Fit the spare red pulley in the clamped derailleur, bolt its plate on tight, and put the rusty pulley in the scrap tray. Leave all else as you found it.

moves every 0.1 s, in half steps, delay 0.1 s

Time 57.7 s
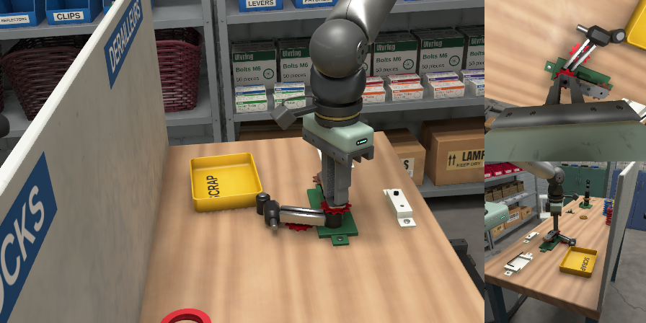C527 R527621451500600500446500584014e582524511

R501500498500542500500e502492493
R502500499500586500500
R500500500498606501500
R500500500498608501500
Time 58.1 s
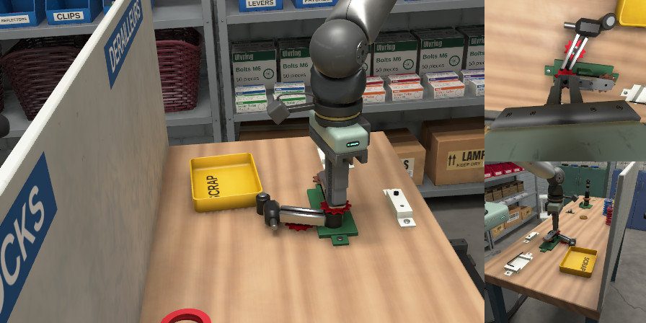C527 R527621451500600500507500600014e584519507

R500500500500606500500
R500500500500606500500
R500500500500608500500e505474465
R500500500499608498500
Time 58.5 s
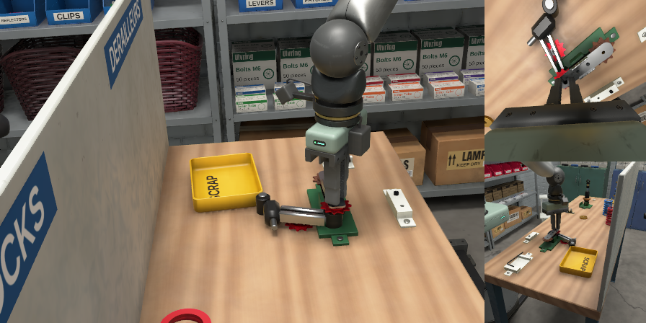C527 R527621451500600500578500563014e586512499

R500500500500608500500
R500500500500608500500
R500500500500606500500
R500500500500606500500
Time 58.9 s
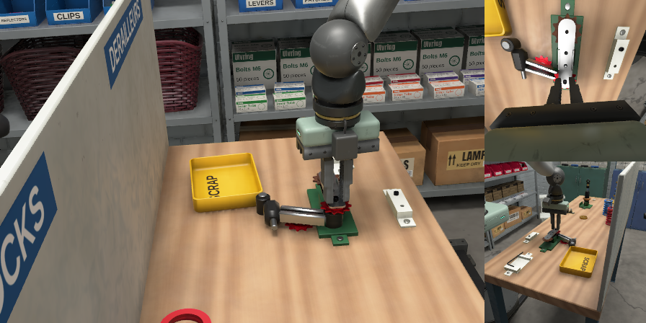C527 R527621451500600500600500496014e587507490

R502498499500608500500
R500498500500608500500e506486467
R498500501500606500500
R501500502500606500500
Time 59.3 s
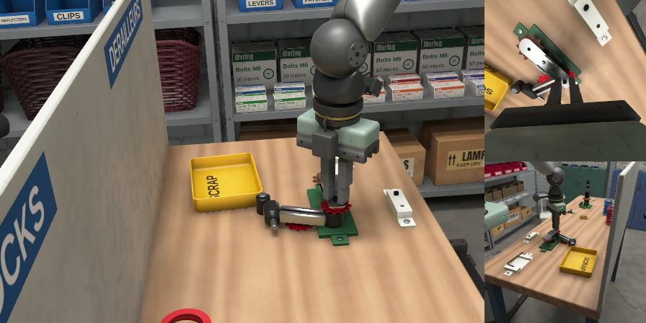C527 R527621451500600500565500424014e589503482

R500500500500606500500
R500500500500608500500
R500500500500608500500
R500500500500606500500
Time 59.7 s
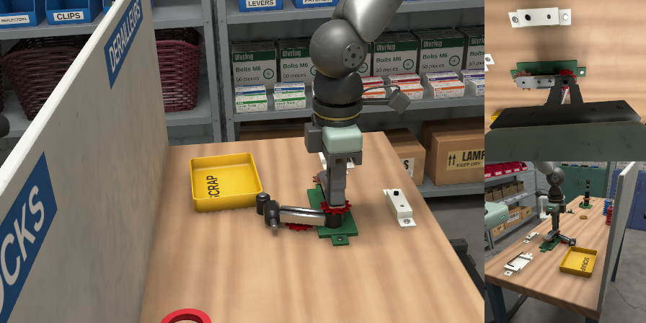C527 R527621451500600500488500401014e590500473

R500500500500606500500
R500500500500608500500e504496474
R500500500500608500500
R500500500500606500500
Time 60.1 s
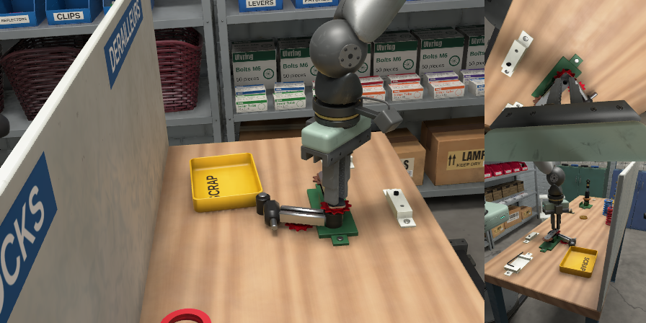C527 R527621451500600500419500442014e591500466

R501500498500606500500
R500500500500608500500
R500500500500608500500
R500500500500606500500
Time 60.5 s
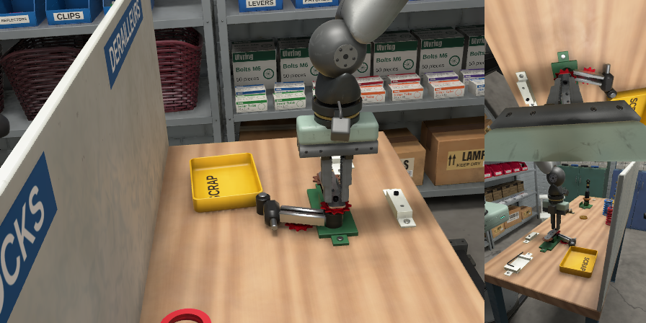C527 R527621451500600500402500520014e592499459

R500500500500606500500
R500500500500606500500
R500500500501608502500e505502474
R500502500500600500500
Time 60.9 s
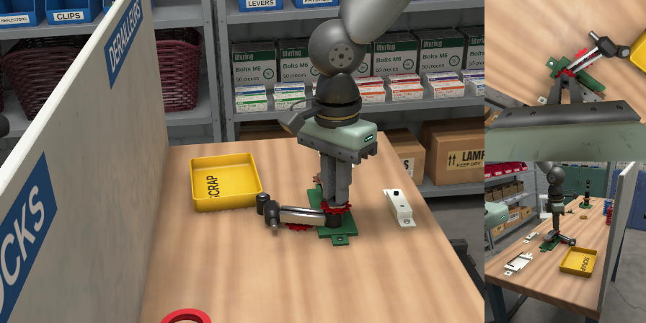C527 R527621451500600500456500590014e593499452

R500500500500562500500
hold
hold
R500500500500498500486
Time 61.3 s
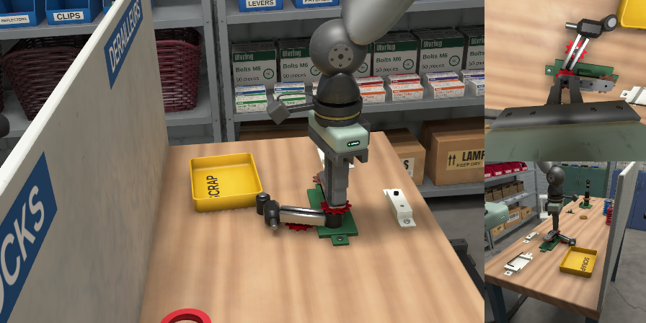C527 R527620451500600500473500596014e593500450

hold
R500500500500500500500
hold
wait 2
R500500500500454500500
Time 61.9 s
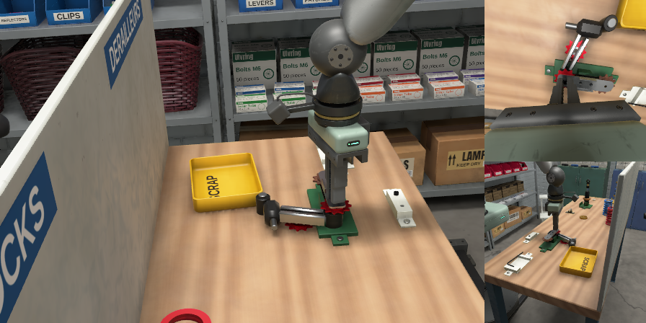C527 R527621451500600500473500596007e593500450

R500500500500408500500
R500500500500394500500
R500500500500394500500
R500500500500392500500
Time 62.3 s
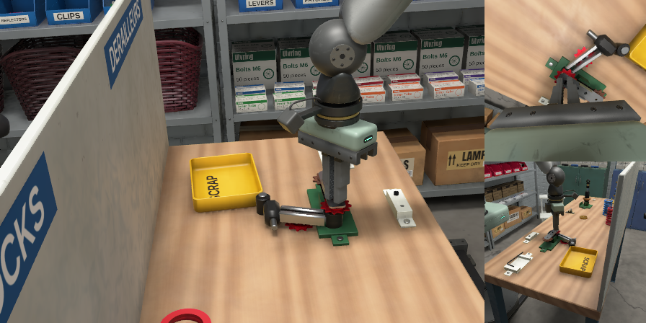C527 R527620451500600500420500560007e592499456

R500500500500392500500e495500536
R500500500500394500500
R500500500500394500500
R500500500500392500500
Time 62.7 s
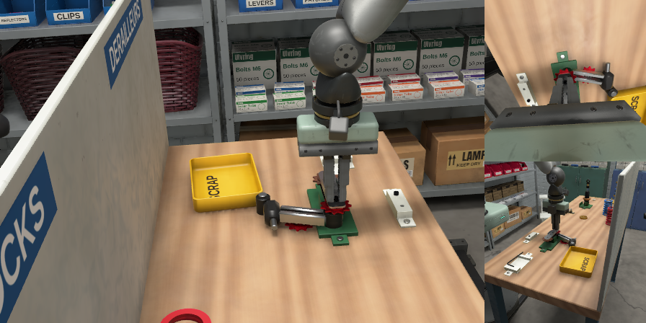C527 R527620451500600500402500482007e591499463

R500500500500392500500
R500500500500394500500
R500500500500394500500e495504536
R500498500500392500500
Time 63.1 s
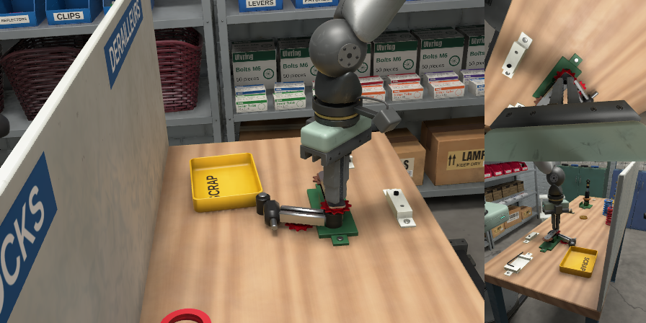C527 R527620451500600500446500416007e590500470

R500498500500392500500
R500498500500394500500
R500498500500394500500
R500498500500392500500e494512541
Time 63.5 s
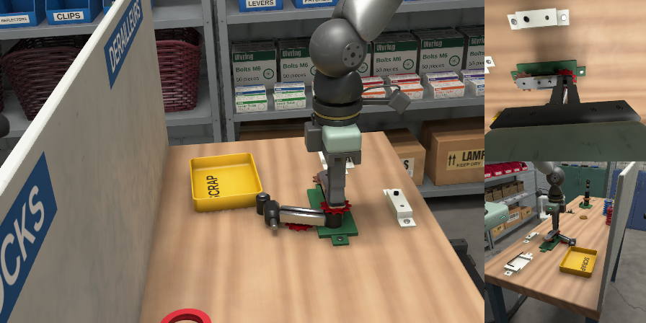C527 R527620451500600500525500403007e589502478

R500498500500392500500
R500498500500394500500
R500498500500394500500
R499498498500392500500
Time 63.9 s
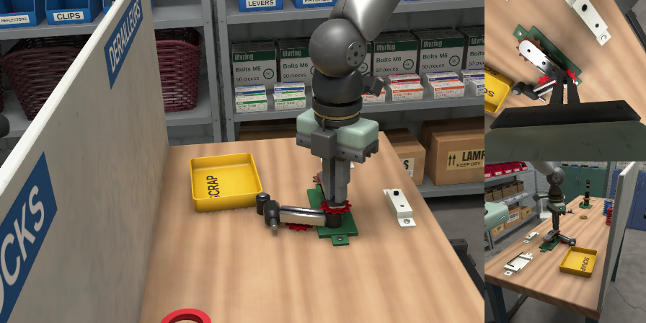C527 R527620451500600500588500453007e588505486

R499498498500392500500e493520543
R499498498500394500500
R500498500498394501500
R500498500498392501500
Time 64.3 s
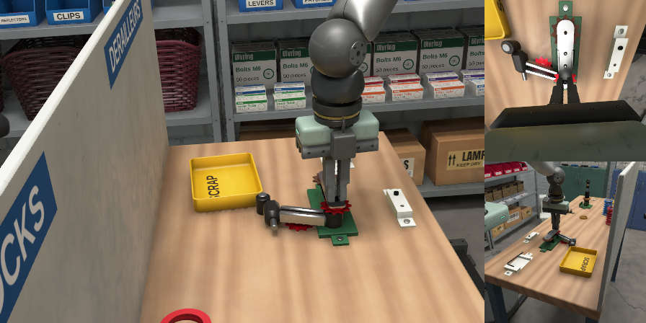C527 R527620451500600500594500533007e586510495

R500498500500392500500
R499498498500394500500e490532542
R501498498500394500500
R502498499500392500500
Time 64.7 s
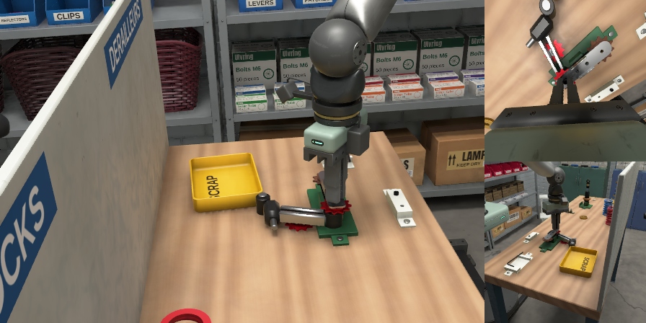C527 R527620451500600500540500592007e584516504

R502498499500392500500
R500500500499394498500e491538537
R500500500499400498500
R500502500500438500500
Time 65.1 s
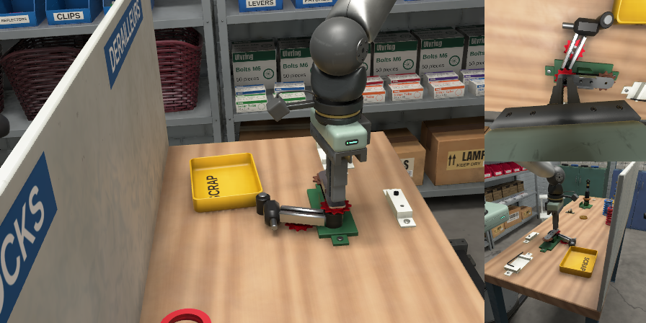C527 R527620451500600500460500592007e583524511

hold
R500500500500498500500
hold
R500498500
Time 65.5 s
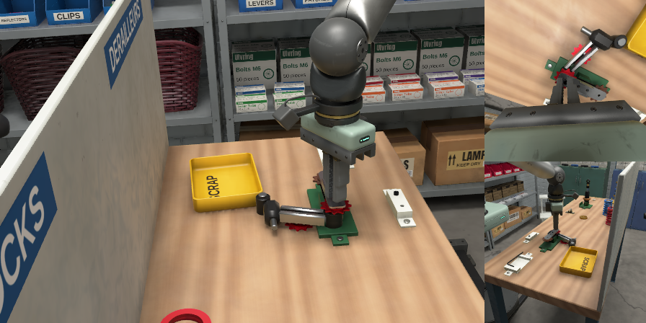C527 R527620451500600500445500583007e583524512

R502492499
R504482499500502500500
R513476503500514500500
R525476508500532500500
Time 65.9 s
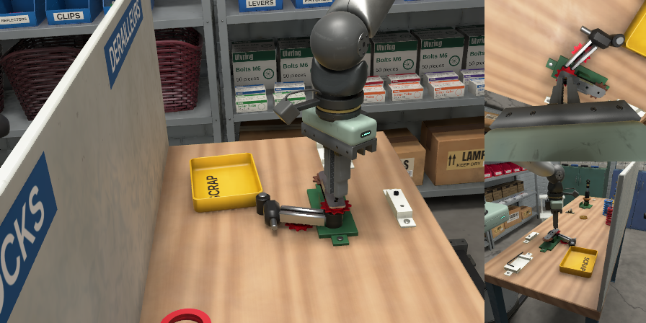C527 R528616451500600500448500586007e585522512

R547484514500556500500
R569496519500576500500e555446498
R582510522500586500500e560444492
R583522524499588498500e557444481
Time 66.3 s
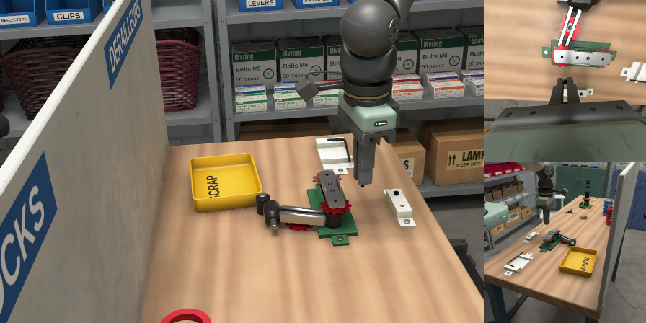C527 R542616455499600500499500600007e596510510

R569536519499576498500
R551548513500560500500
R529542507500536500500
R513526503500516500500
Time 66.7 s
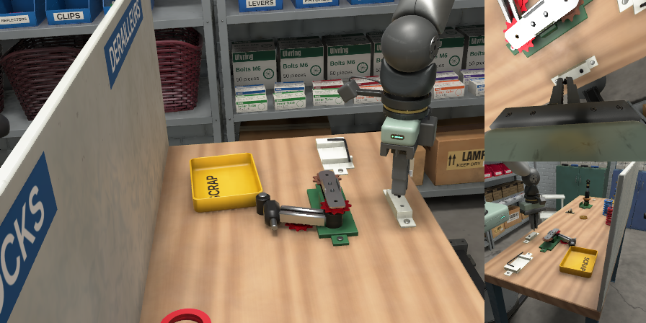C527 R554624458500600500543500590007e600504505

R502512501
R500504500
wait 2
R500502500
R500506500
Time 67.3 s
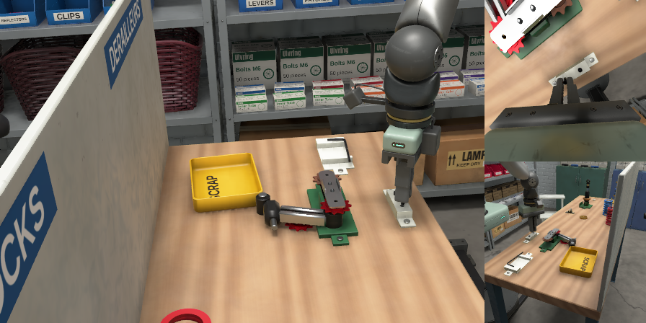C527 R554626458500600500545500589007e599504505

R500508500
R500508500
R500510500
R500510500
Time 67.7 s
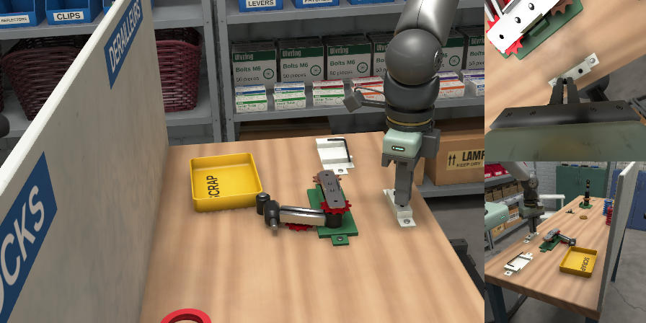C527 R554628458500600500545500589007e598505505

R500506500
R500502500
hold
hold
R500500500500500500510
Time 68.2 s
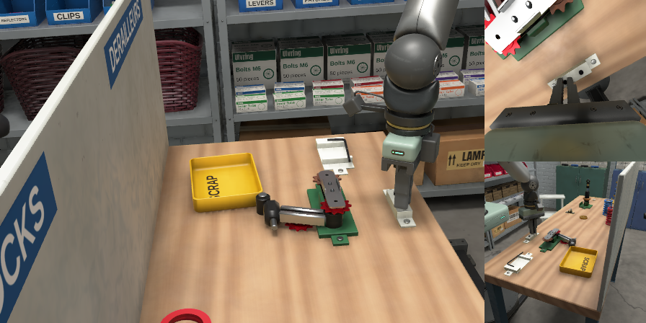C527 R554629458500600500545500589007e597506505

R500500500500500500507
hold
hold
hold
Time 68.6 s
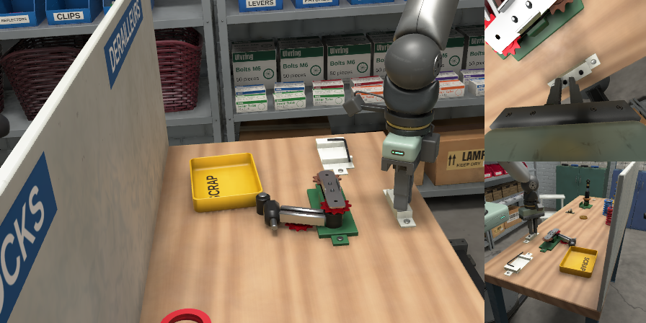C527 R554629458500600500545500589014e597506505

hold
R500484500500502500500
R496468501500506500512
R482448503500522500500
R462438504500544500511
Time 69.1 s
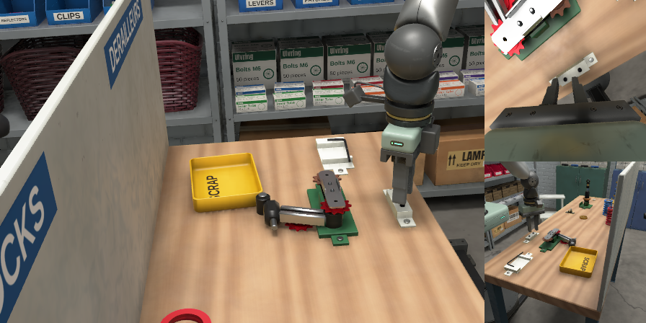C527 R551620458500600500556500583036e602503504

R436450507500570500500
R416472510500588500504
R409488510500592500500e459516480
R418496509500588500500
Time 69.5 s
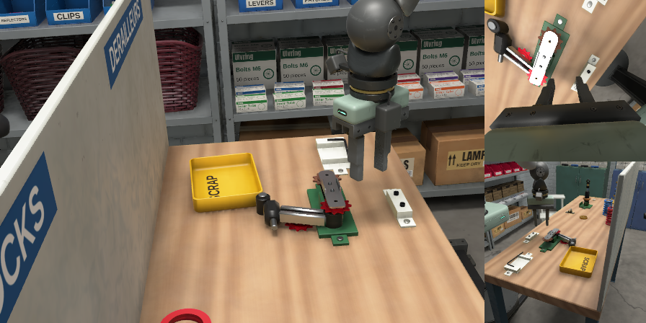C527 R534614460500600500595500532040e598503499

R442504507500566500500
R466508503501542502500
R484506502501520502500
R494504502500506500500
